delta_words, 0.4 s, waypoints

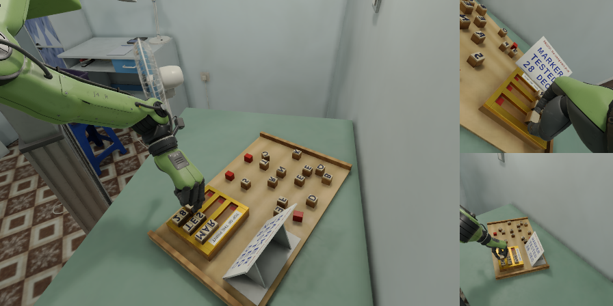R -135 480 390, -11 97 -22, 76 -6 -64, 7, tips 15 31 124, 16 63 125, 7 45 63, -11 44 55. Base. Camera 1361, -5 64 76, 100 8 0

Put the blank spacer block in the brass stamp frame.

R left 2 down 3 away 2 tipaway 0 close 7t501515495i502485495m500500501r500500500
